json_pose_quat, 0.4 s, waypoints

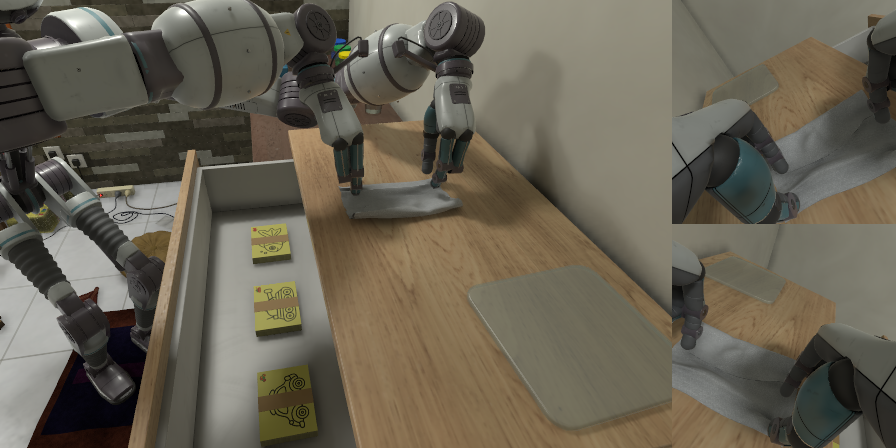R 799 230 988, 13 11 -99, 71 -70 2, 16, tips 21 32 153, 23 83 155, 9 54 93. L 912 340 986, -9 -11 -99, -71 71 -1, 14, tips 21 -34 153, 23 -82 155, 8 -54 93. Camera 1126 -306 1377, -44 65 -62, 83 56 1
{"right": {"position": [0.799, 0.230, 0.988], "rotation": [0.024, -0.918, -0.387, -0.082], "gripper": 0.016, "thumb": [0.021, 0.032, 0.153], "index": [0.023, 0.083, 0.155], "middle": [0.009, 0.054, 0.093]}, "left": {"position": [0.912, 0.340, 0.986], "rotation": [0.062, 0.381, -0.922, 0.032], "gripper": 0.014, "thumb": [0.021, -0.034, 0.153], "index": [0.023, -0.082, 0.155], "middle": [0.008, -0.054, 0.093]}}

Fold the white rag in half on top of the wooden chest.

{"right": {"position": [0.799, 0.231, 0.971], "rotation": [0.016, -0.918, -0.387, -0.084], "thumb": [0.021, 0.033, 0.154]}, "left": {"position": [0.912, 0.340, 0.970], "rotation": [0.059, 0.381, -0.922, 0.035], "thumb": [0.022, -0.034, 0.153], "index": [0.024, -0.082, 0.155]}}
